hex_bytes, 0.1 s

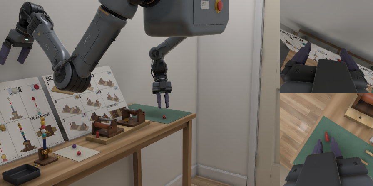R 111 401 1645, 5 85 -52, -100 0 -9, 28. L -506 120 1300, -51 85 13, 38 9 92, 94. Base. Camera 464, 0 20 98, 100 2 0

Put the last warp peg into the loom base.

806802803800800800B4E800800800800800800000800800800
